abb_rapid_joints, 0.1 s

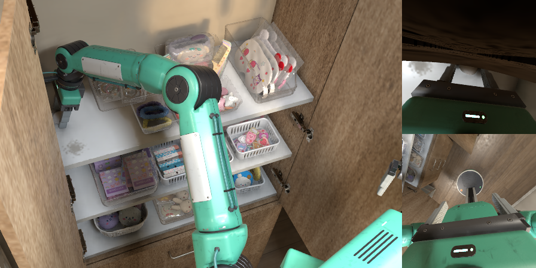R joints 143 25 -88 108 -37 97 -93, 326 -35 257, 0 0 -100, 0 -100 0, 110. L joints 132 28 115 71 19 59 -117, 373 842 15, -21 22 -95, 71 70 0, 60. Torso joints 842. Camera -344 229 1090, 60 17 -78, 37 -92 9
T_ROB_R: MoveAbsJ [142.7,25.2,-87.8,108.4,-36.7,96.6,-92.5], vmax, fine, tool0;
T_ROB_R: g_MoveTo 110.0;
T_ROB_L: MoveAbsJ [132.1,28.1,114.8,70.6,19.2,59.3,-116.7], vmax, fine, tool0;
T_ROB_L: g_MoveTo 60.2;
Set_torso [842.0];

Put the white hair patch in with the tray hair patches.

T_ROB_R: MoveAbsJ [142.7,25.0,-87.9,108.3,-36.7,96.6,-92.5], vmax, fine, tool0;
T_ROB_L: MoveAbsJ [131.9,28.2,114.9,70.7,19.2,59.1,-116.7], vmax, fine, tool0;
T_ROB_L: g_MoveTo 60.4;
